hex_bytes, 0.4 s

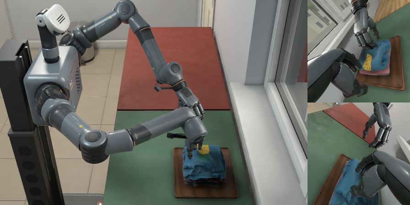R 134 1097 1205, -1 100 0, 19 0 98, 38, tips 17 20 123, 26 73 124, 6 74 125, -15 75 121. L 140 1069 1375, 15 98 -10, -59 17 79, 46, tips 17 -16 123, 26 -78 125, 6 -78 125, -15 -78 121. Base. Camera 1224, -1 58 81, 100 1 0

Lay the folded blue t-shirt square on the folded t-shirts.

80C8188517F77D97C89DB80080080080080080080080080080080080080080080080080080086C800800800800800800800800800800800800800800800
